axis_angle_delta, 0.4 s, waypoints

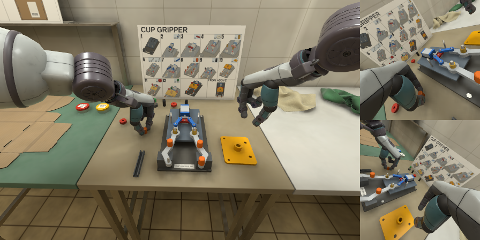R 663 -193 113, 0 0 -100, 87 50 0, 11, tips 21 36 153, 23 79 155, 8 55 93. L 713 136 22, 0 0 -100, -91 42 0, 1, tips 20 -41 153, 25 -71 155, 9 -53 85. Base. Camera 266 2 391, 80 2 -60, 2 -100 0

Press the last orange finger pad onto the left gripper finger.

right gripper: 1.1; thumb: 0.0 0.0 0.0; index: 0.0 0.0 -0.1; middle: 0.0 0.0 0.0
left position: 0.0 0.0 0.4; gripper: 0.0; thumb: 0.1 -0.8 -0.2; index: 0.1 1.0 -0.3; middle: 0.0 0.0 -0.5
